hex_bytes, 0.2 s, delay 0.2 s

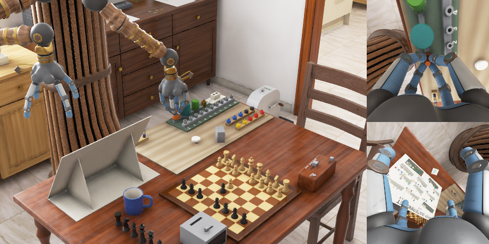R -509 953 1826, 0 100 0, 70 0 72, 195, tips 0 -110 179, 109 0 179, 0 109 179, -109 0 179. L -43 1209 2248, 9 99 10, 99 -8 -13, 15, tips 0 17 179, 18 0 180, 0 -18 179, -18 0 180. Base. Camera 2042, 0 49 87, 100 1 0

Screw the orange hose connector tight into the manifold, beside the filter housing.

8008008008008008000008008008008008008008008008008008008008068018077F180793DFFF8007F77EB7E38007DA8018587D78228007DE800800800
